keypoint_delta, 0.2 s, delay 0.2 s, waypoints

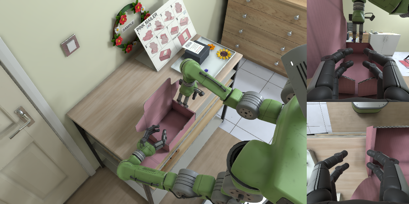R 88 1174 818, -2 100 1, -63 -1 -78, 46, tips 18 -32 147, 18 30 147, -18 31 147, -18 -32 146. L -55 1169 635, 62 5 78, 78 0 -63, 24, tips 19 20 147, 18 -20 146, -18 -19 147, -18 21 147. Base. Camera 1265, -6 82 57, 100 8 0

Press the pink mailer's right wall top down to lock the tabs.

R487484484494500491509501509t500505500i500494499m500492499r500504500 L502507499512497490487497510t500508500i500492500m500488500r500512500 B500500500
